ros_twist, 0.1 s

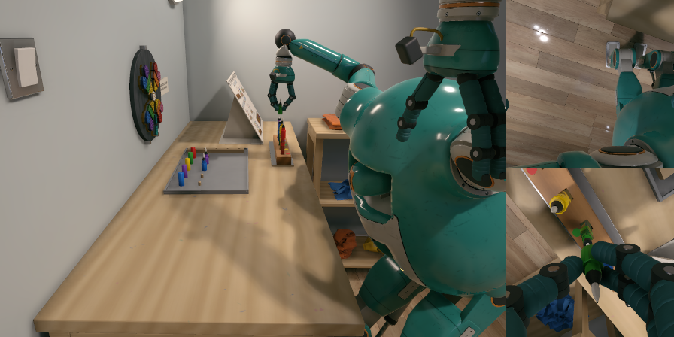R 147 -619 190, 3 -3 -100, 71 -70 4, 7, tips 0 -13 145, 12 10 147, -12 12 147. L 242 285 309, 0 0 -100, 0 -100 0, 126, tips 0 75 145, 12 -74 147, -12 -74 147. Base. Camera 580 645 441, -23 -91 -35, -97 25 0

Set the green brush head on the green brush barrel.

right_twist: {linear: {x: -0.013, y: -0.015, z: -0.066}, angular: {x: 0.00, y: 0.00, z: 0.00}}
right_gripper: {position: 0.000}
right_thumb: {thumb_x: 0.000, thumb_y: 0.000, thumb_z: 0.000}
right_index: {index_x: 0.000, index_y: 0.000, index_z: 0.000}
right_middle: {middle_x: 0.000, middle_y: 0.000, middle_z: 0.000}
left_twist: {linear: {x: 0.000, y: 0.000, z: 0.000}, angular: {x: 0.00, y: 0.00, z: 0.00}}
left_gripper: {position: 0.126}
left_thumb: {thumb_x: 0.000, thumb_y: 0.000, thumb_z: 0.000}
left_index: {index_x: 0.000, index_y: 0.000, index_z: 0.000}
left_middle: {middle_x: 0.000, middle_y: 0.000, middle_z: 0.000}
cmd_vel: {linear: {x: 0.000, y: 0.000}, angular: {z: 0.00}}
